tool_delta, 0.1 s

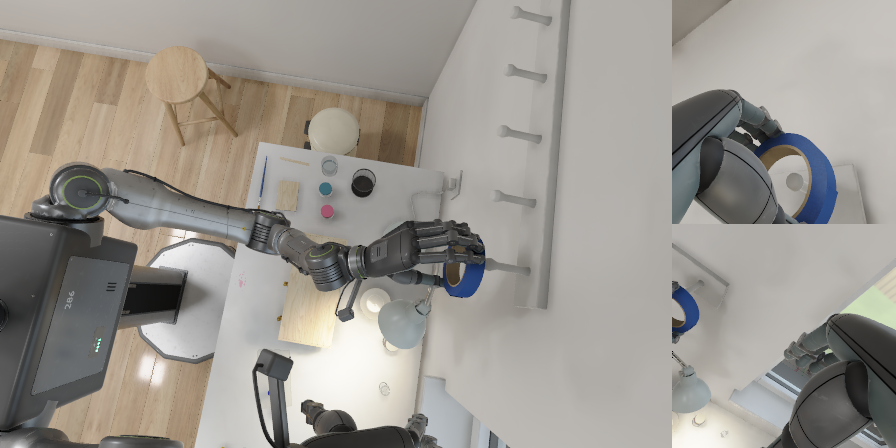R 39 509 -151, 0 100 0, 99 0 -17, 114, tips 18 -13 147, 25 124 148, 5 125 149, -15 125 145, -33 123 122. L 221 695 39, 98 12 -16, -18 91 -37, 100, tips 18 4 148, 25 -112 150, 5 -116 149, -15 -112 145, -33 -112 127. Camera 1422, 1 99 17, 100 -1 0

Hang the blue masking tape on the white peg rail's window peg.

R500500500500500500500 L494490534500500500485t501455499i498526500m502515500r501508501l500499500
